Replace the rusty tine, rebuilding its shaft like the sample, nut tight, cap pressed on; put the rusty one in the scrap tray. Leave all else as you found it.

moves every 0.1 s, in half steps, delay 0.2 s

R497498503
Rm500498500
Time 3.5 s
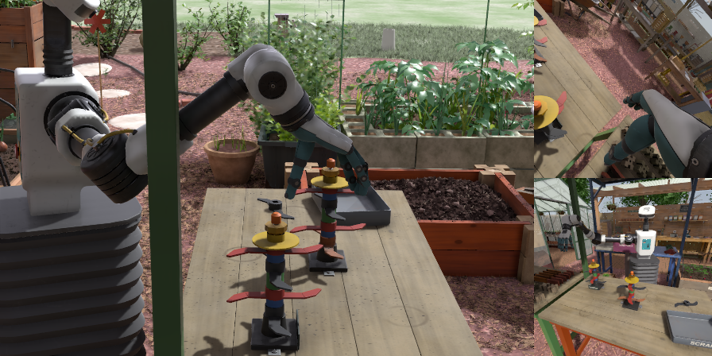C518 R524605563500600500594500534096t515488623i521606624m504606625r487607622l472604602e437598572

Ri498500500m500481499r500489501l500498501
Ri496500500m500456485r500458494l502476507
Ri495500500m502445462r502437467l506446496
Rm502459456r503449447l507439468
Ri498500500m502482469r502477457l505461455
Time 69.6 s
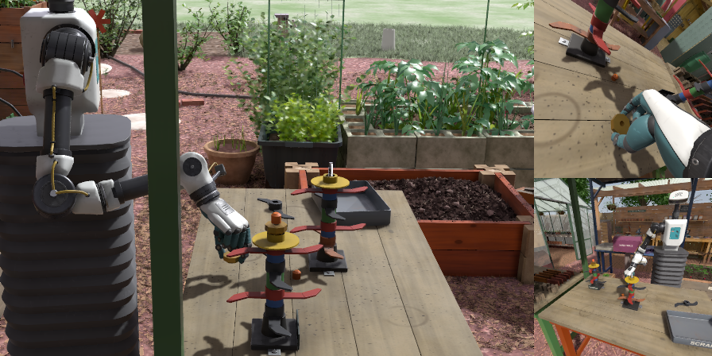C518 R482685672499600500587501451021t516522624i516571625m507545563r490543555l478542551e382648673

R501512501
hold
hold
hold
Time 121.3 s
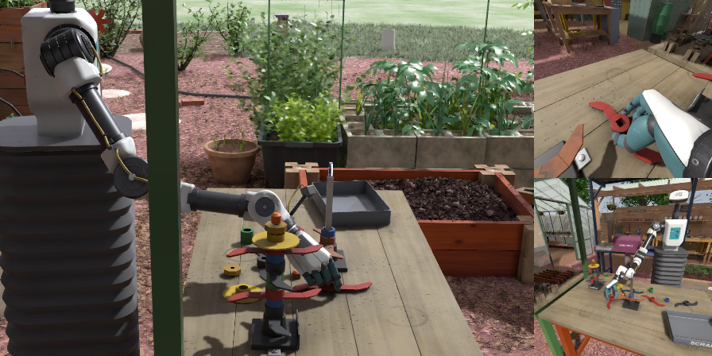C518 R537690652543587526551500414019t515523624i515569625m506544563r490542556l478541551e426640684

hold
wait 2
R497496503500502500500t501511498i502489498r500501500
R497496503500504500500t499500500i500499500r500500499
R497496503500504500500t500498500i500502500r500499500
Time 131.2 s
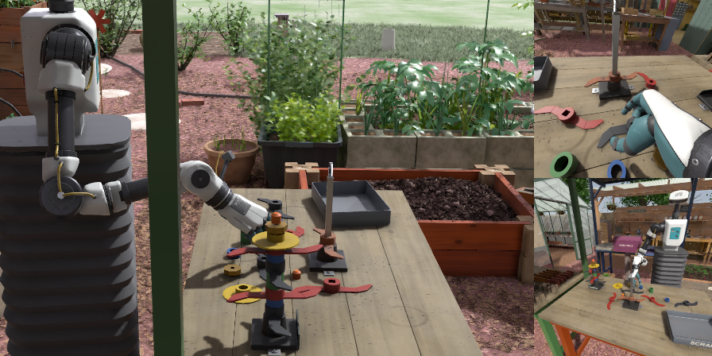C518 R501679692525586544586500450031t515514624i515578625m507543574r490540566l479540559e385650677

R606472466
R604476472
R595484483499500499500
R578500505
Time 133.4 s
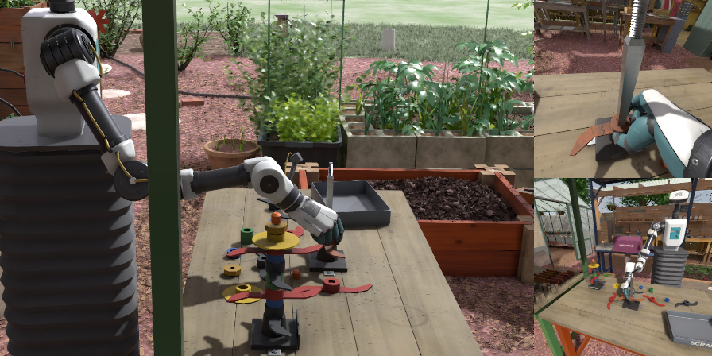C518 R538679689524587544587501451017t514524624i517568625m507544570r490540562l479539556e425644691

Rm500500497r500501497l500501498
hold
R496490501m500500497l500501498
R496474501
R496456501t507539484m500501498r500501499l500501499
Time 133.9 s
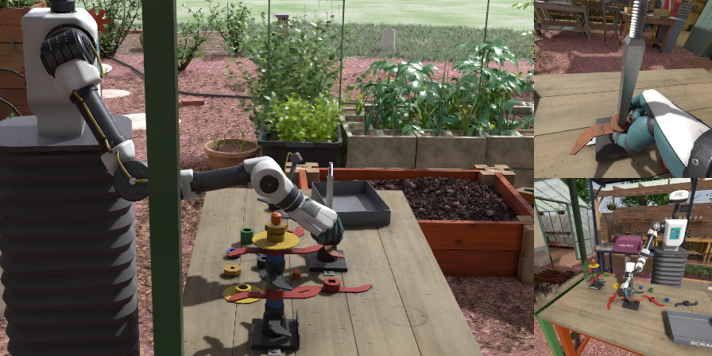C518 R538679689524587544587501451017t514524624i516569625m507544565r490541558l479540553e424644691

R499436501
R499420501
R499416501i506461481m500501500r499501499
R497412500
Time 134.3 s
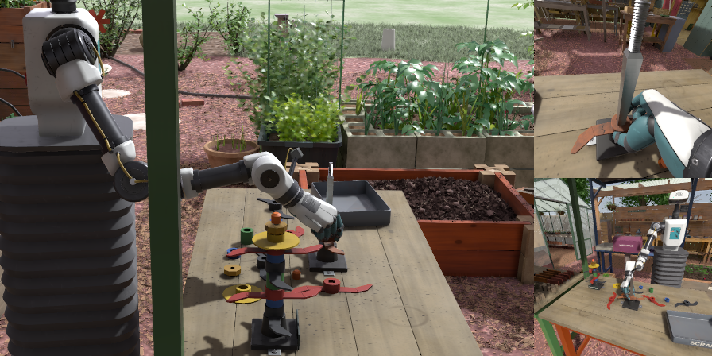C518 R538676689523587544587501451017t514525624i516569625m507544563r490542557l478541551e424644690

R496414499
R496420499
R496424501
R496426501
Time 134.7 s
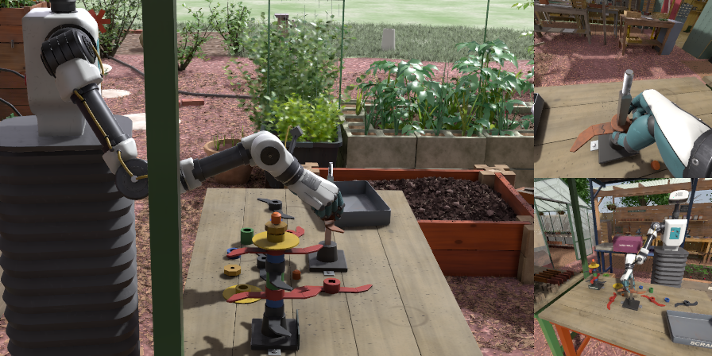C518 R538662689524587544587501451018t515524624i515569625m507545563r490542556l478541551e426642688

R496424501
R496426501
R496426501
R496428501
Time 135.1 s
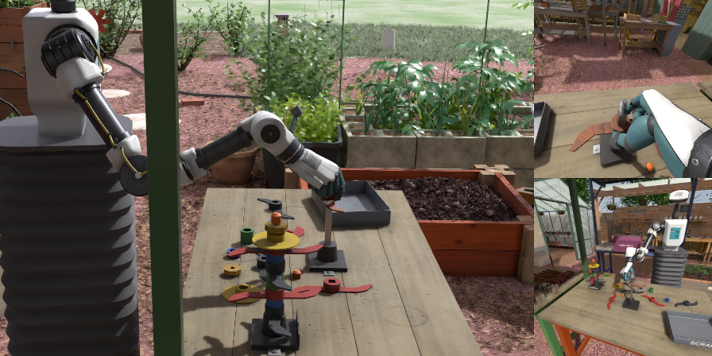C518 R538649689524587544587501451018t515524624i515569625m507545563r490542556l478541551e429639686

R494428500
R494426500
R496426501
R496428501
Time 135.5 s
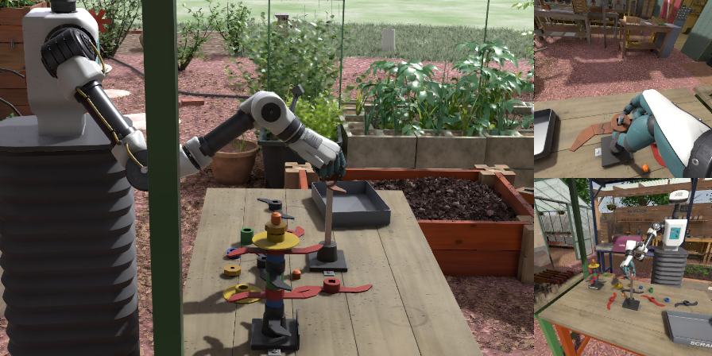C518 R538637689524587544587501451018t515524624i515569625m507545563r490542556l478541551e433636685

R496432501
R494452500
R500478503
R500494503
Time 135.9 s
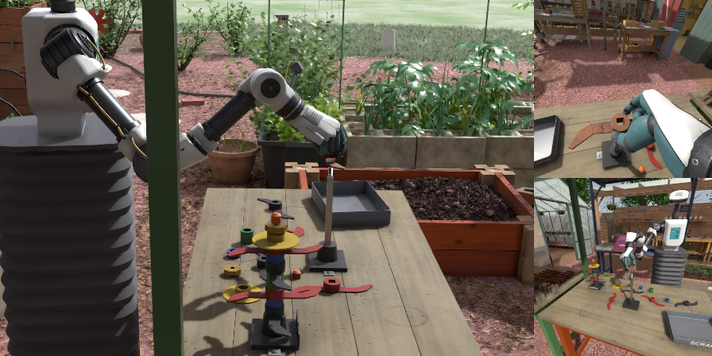C518 R537624689525587543587500451018t517524624i515569625m507545563r490542556l478541551e439631685

Rt503539484r500501500
hold
hold
hold
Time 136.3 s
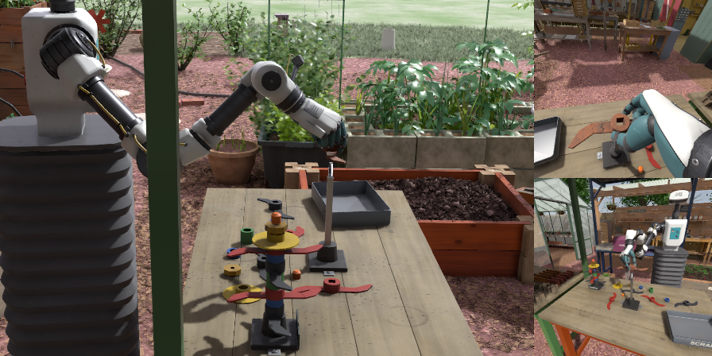C518 R538622689524587544587500451018t517524624i515569625m507545563r490542556l478541551e440629685

hold
R496498501
hold
Rt502539484
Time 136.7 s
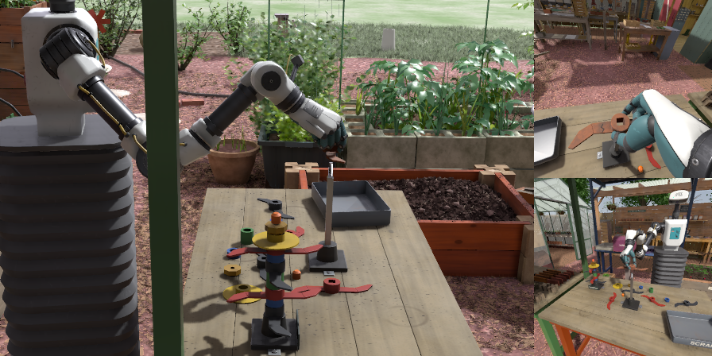C518 R538622689524587544587500451018t517524624i515569625m507545563r490543556l478541551e440629685

hold
R497494503
hold
B500501505
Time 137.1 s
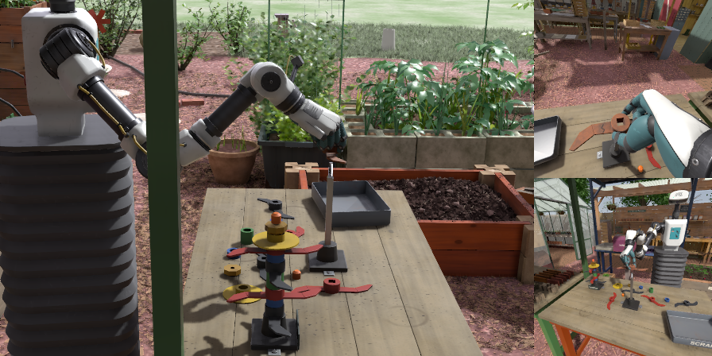C518 R537622689524587544587500451018t515524624i515569625m507545563r490543556l478541551e440630685

B501504518
B503509536
B504513551
B504515562
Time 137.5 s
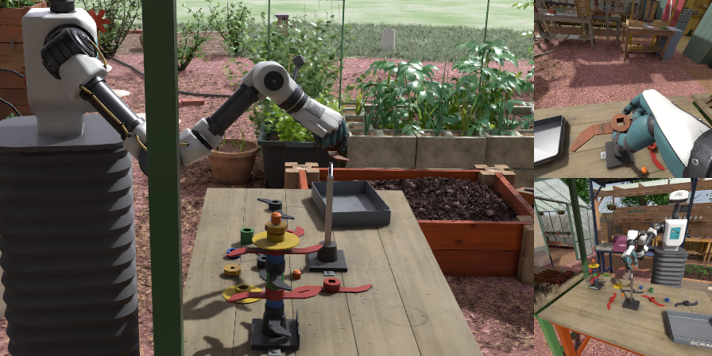C518 R540622695523587545589500454018t515524624i515569625m507545563r490543556l478541551e441630687

B504516568
B505516568
B504515561
B503512550
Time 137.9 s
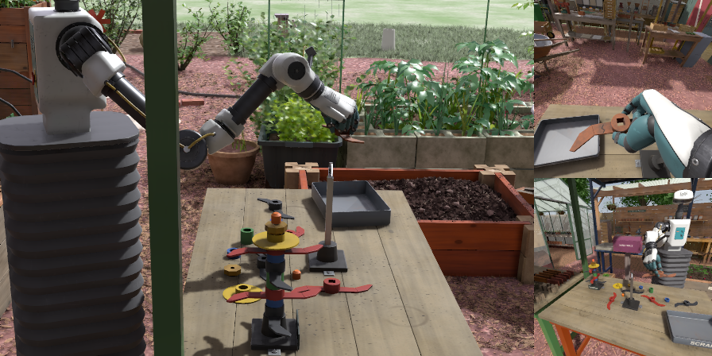C518 R549622735514587548596501471018t515524624i515569625m507545563r490543556l478541551e453630706

B502508535
B502504518
hold
hold
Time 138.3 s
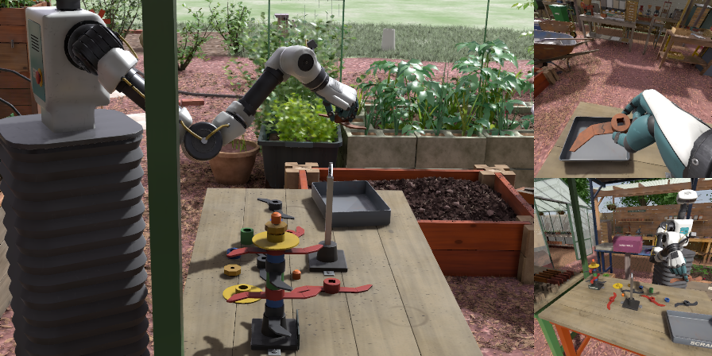C518 R550622762508587549599500484018t515524624i515569625m507545563r490543556l478541551e460630723

hold
hold
hold
hold
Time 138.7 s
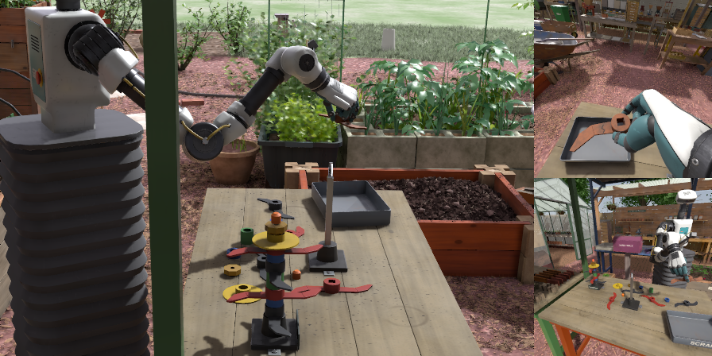C518 R551622762508587549599500484018t515524624i515569625m507545563r490543556l478541551e460630724

hold
hold
hold
R500514508t504536486i507464484
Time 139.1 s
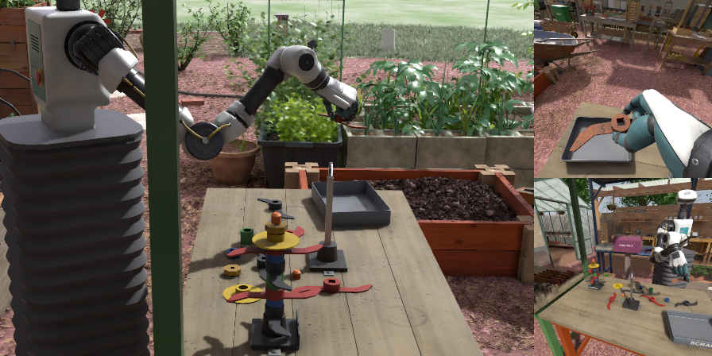C518 R551622762508587549599500484018t515524624i515569625m507545563r490543556l478541551e460630724

R504534518t503531489i506468487
R511562531500502500500t502528490i505471489
R515576536t502526492i505473491
R516590543500502500500t502524492i505475491
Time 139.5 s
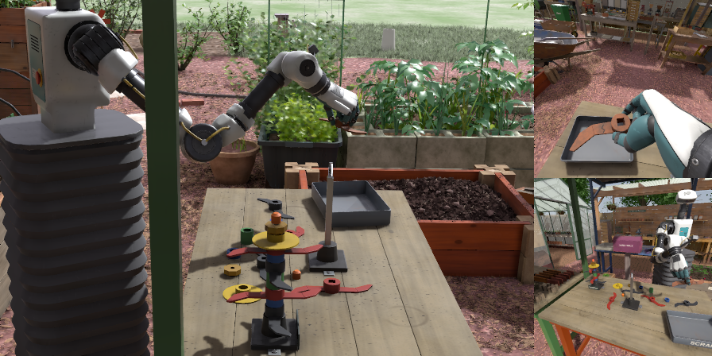C518 R552627764508587549599501484018t515524624i514569625m507545563r490543556l478541551e459631726

R516594543t502523493i504476492
R516594543500502500500t502522494i502477493
R516594543499504499500t503521494
R516590540i504478493
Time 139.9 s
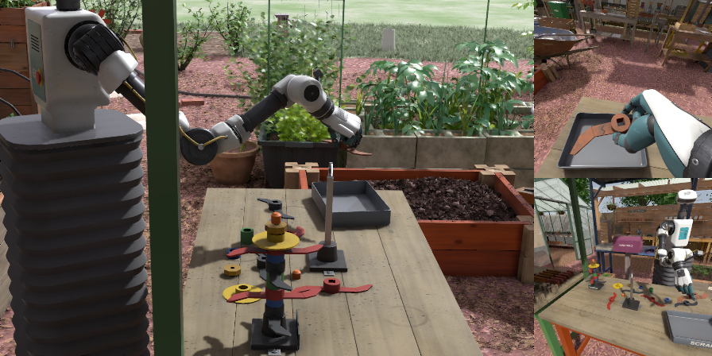C518 R556646772508587549599501483019t514523624i515569625m507545563r490543556l478541551e456635734

R515582538
R511564528501502499500i504479493
R504550518t503520495
R501536507i502479493
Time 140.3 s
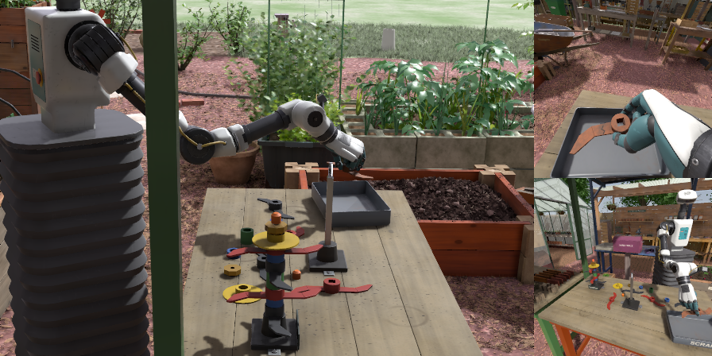C518 R560664780508587549598501481019t514523624i516569625m507545563r490543556l478541551e453636741

R497528503
R499514501
hold
hold
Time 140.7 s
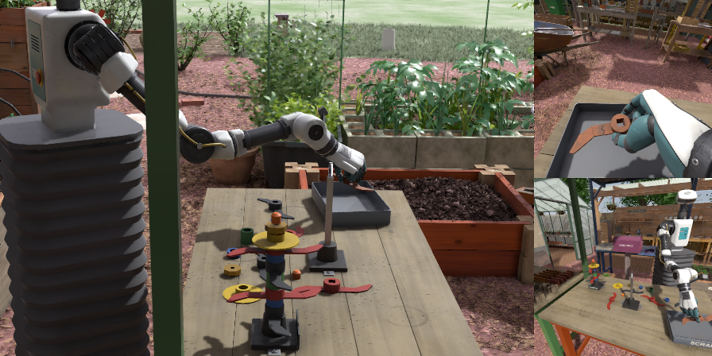C518 R560672781509587549598501481019t515523624i515568625m507545563r490543556l478541551e453636744

hold
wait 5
R494512497
R493534496500498500500
R493556496
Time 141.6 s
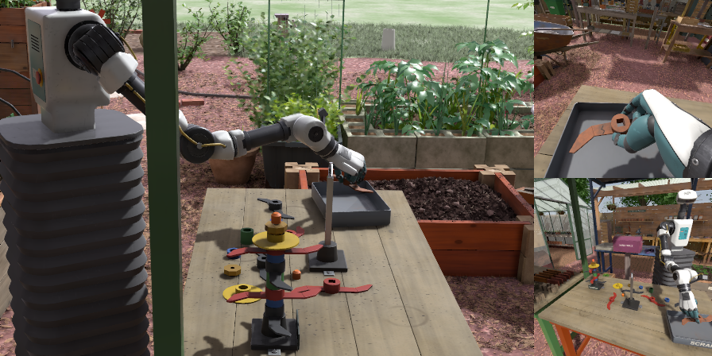C518 R560672781509587549598501481019t515522624i515568625m507545563r490543556l478541551e453636744

R496558499
R496554499
R497544500499500499500
R497530500
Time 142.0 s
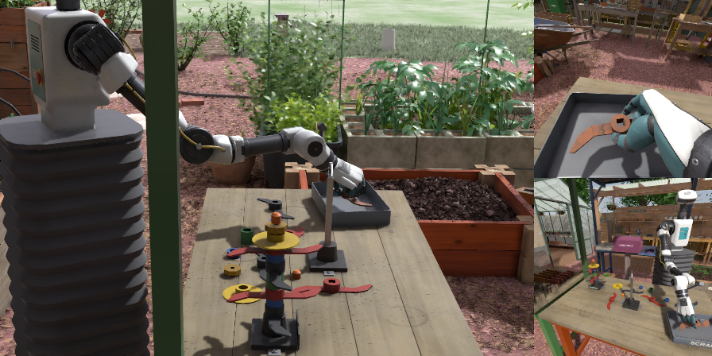C518 R560683781508587549598501482019t515522624i515568625m507545563r490543556l478541551e452636744

R496520501
hold
hold
R497494500
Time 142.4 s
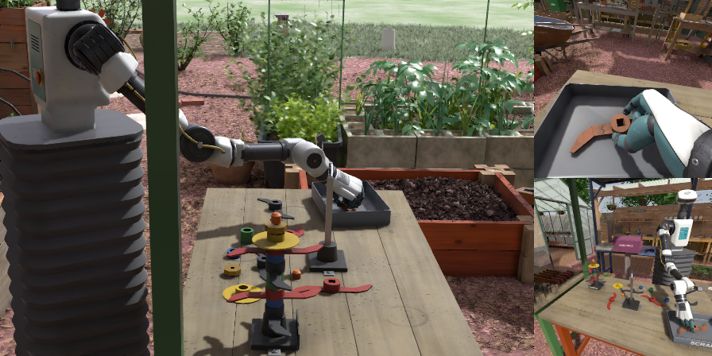C518 R560690781508587549598501482019t515522624i515568625m507545563r490543556l478541551e453636745

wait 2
R497496500
R497500500
R499502501
R497494500
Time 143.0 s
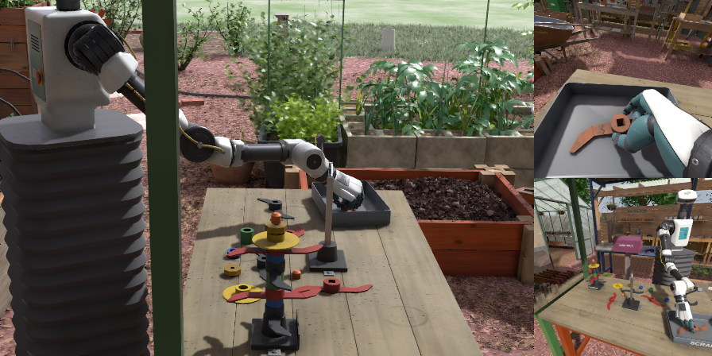C518 R560691780509587549598501482019t515522624i515568625m507545563r490543556l478541551e453636745

hold
hold
hold
hold
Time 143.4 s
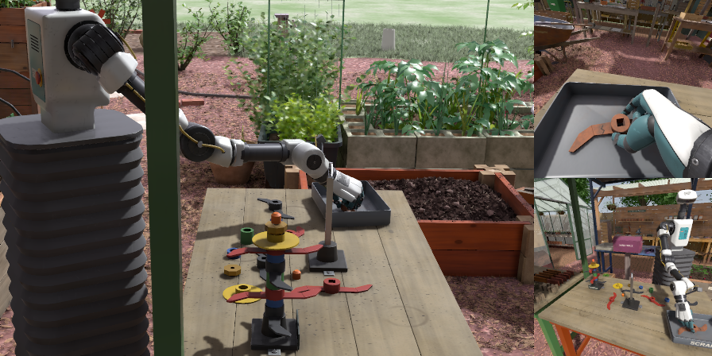C518 R560691780508587549598501482019t515522624i515568625m507545563r490543556l478541551e453635745

hold
Ri503482495
R497496503500502500500t501510498i501491498
R497496503500504500500t500499500i499500500
Rt500497500i500502500
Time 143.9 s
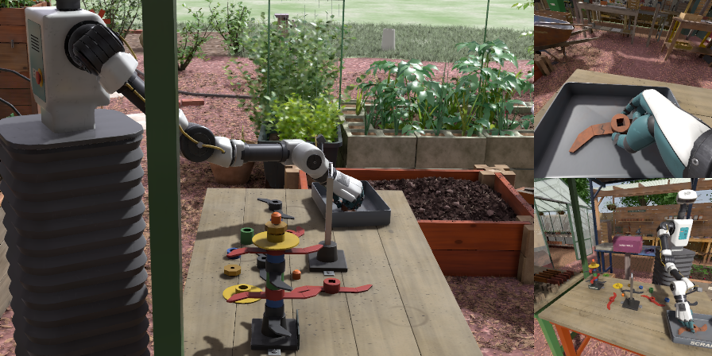C518 R560691780509587549598501482019t515522624i515568625m507545563r490543556l478541551e453636745

Rt500496500i500504500
Rt500493500i500508500m500499503r500499502l500499501
Rt500495500i500507500m500498507r500497504l501497503
Rt500497500m500498507r500497505l501498505
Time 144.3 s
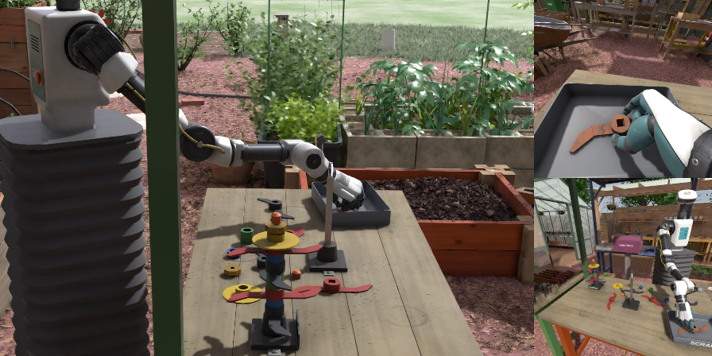C518 R560691781509587549598501480025t515519624i515572625m507545563r490543556l478541551e453636746

Rm500499507r500499506
R497492500m500500505r500500504
R497474500t500501500r500501503l500500502
R494452500r500500502
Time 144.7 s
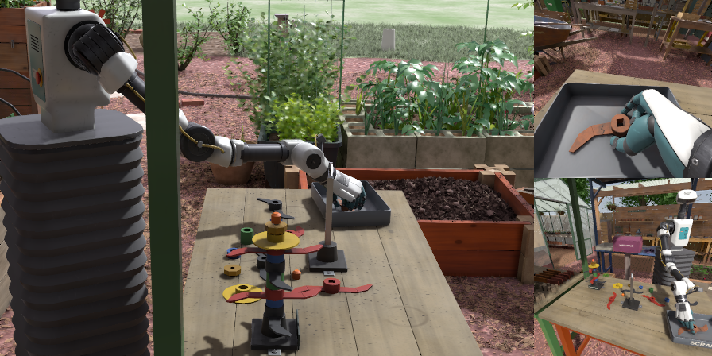C518 R560691781509587549598501480031t515515624i515578625m507543572r490540563l479539556e453636746

R486430500501498499500r500500502l500500502
R469424500500492500500
R438442499500482500500r500500501l501500502
R408470500500474500500
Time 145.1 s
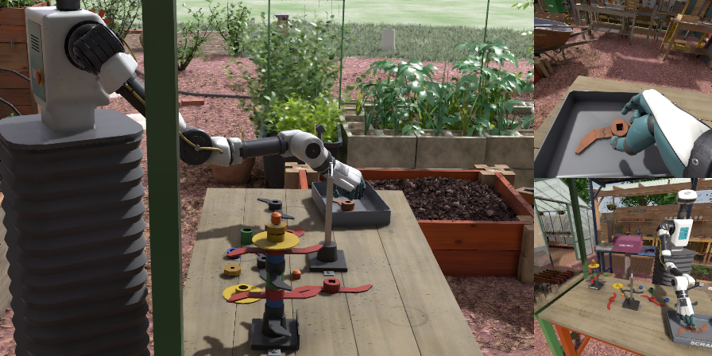C518 R558681781509587549598500481030t515515624i515578625m507543574r490540565l478539558e451637744

R388492500500470500500
R383496500500468500500
R383500500500466500500
R387502501501466501500
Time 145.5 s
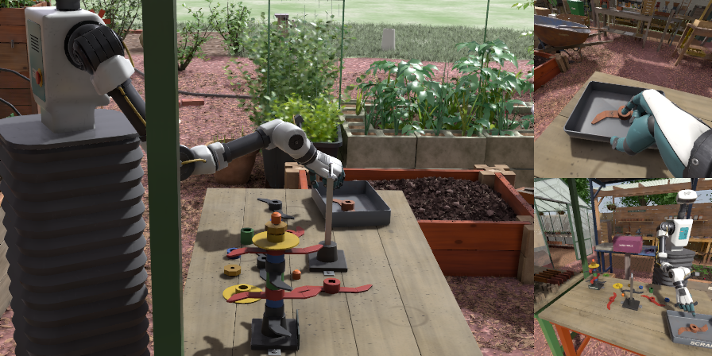C518 R541676781502587550600500497030t515515624i515578625m507543574r490540566l479539560e441646736

R387502501501466501500
R390500501503468500500
R401502502501472499500
R422504503500478500500
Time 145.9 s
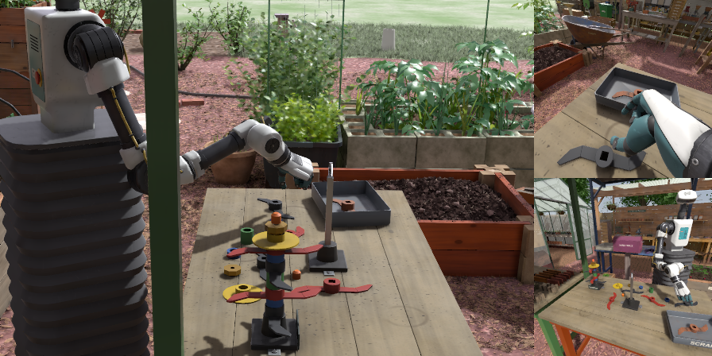C518 R519676781491587549598500519030t515515624i515578625m507543574r490540566l479539560e427653726

R453512504501486501500
R479518504501492501500
R494516503
hold
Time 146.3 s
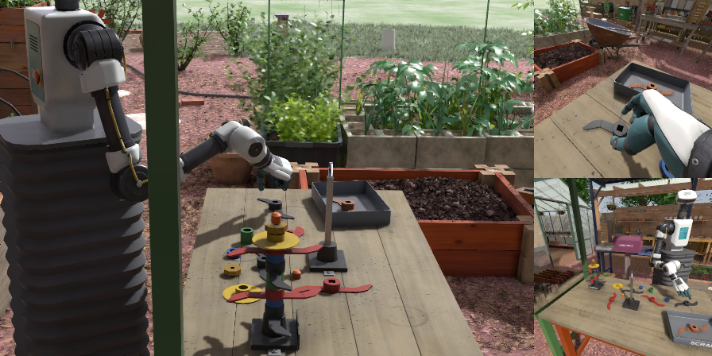C518 R505678781485587548595499531030t515515624i515578625m507543574r490540566l479539560e417655721

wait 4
R500498503
hold
R500498503
hold
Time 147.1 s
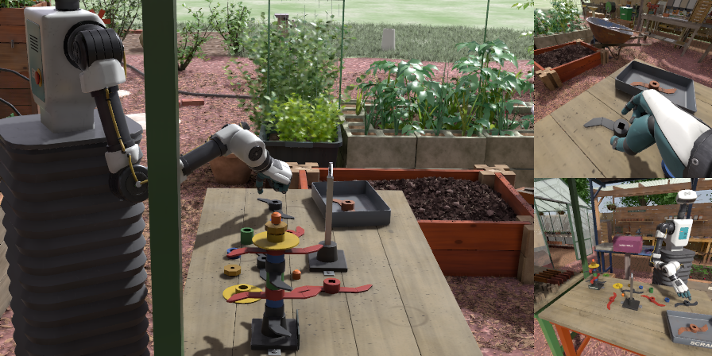C518 R505680781484586548595499532030t515515624i515578625m507543574r490540566l479539560e417655720

hold
R507514502
R514532503
R516542504499500501500
R510538504
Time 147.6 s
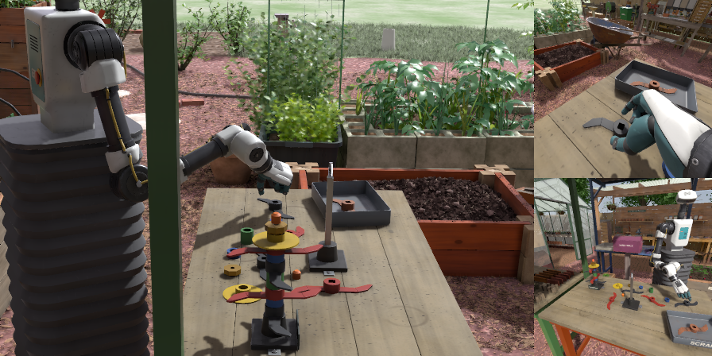C518 R506682781484586548595499532030t515515624i515578625m507543574r490540566l479539560e417655721

R504534501
R500528500t500505500i500495500
R500518500
R499508501t500505500i500495500
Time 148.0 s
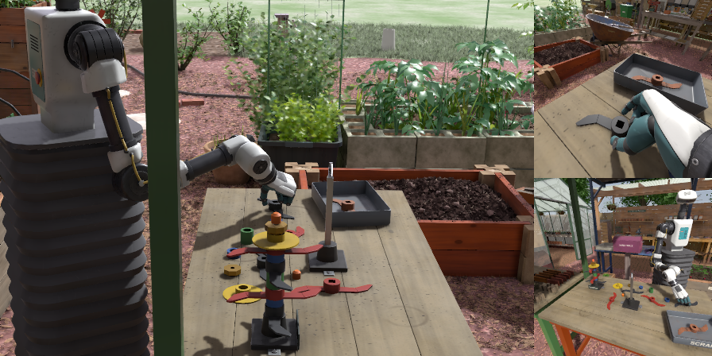C518 R508689782484586548595500532030t515516624i515578625m507543574r490540566l479539560e418655723

Rt500504500i500495500
R499500501t500504500i500495500
Rt500504500i500495500
hold
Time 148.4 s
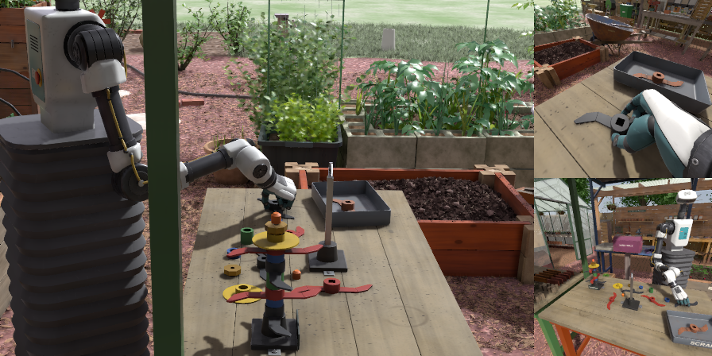C518 R508692782484587547595500532021t515521624i515571625m507543574r490540566l479539560e418655723

Rt501512497i502489497m500500498r500500498l500500498
Rt501519495i503481495m500500497r500500497
R499498501t501517495i503483495m500500497l501500497
R499486501t500508498i501492498m500500497r500500497l501501497
R500466500m500500497r500500497
R510438499t501509498i501491498m500500497r500500497l500500498
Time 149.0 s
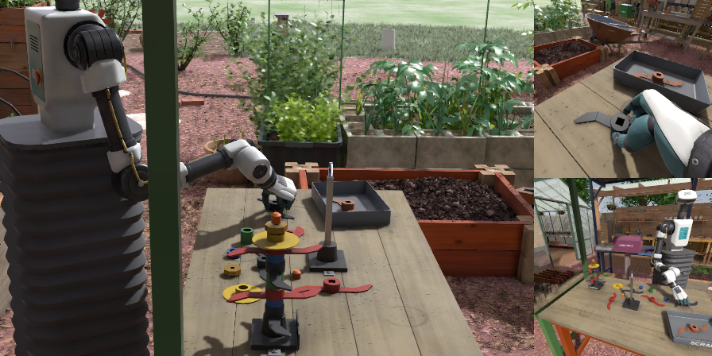C518 R508692782484587547595500532018t516523624i516570625m507543571r490540563l479539557e418655723

R523416492500498497500t502512498i501488497m500500497r500500497l500500498
R538402485500496500500t502514497i501486496m500500497l500500498
R551404478500496500500t502516497i502484496m500500497r500501497l500501498
R560404475500496500500t502518495i502482495m500500497l500501498
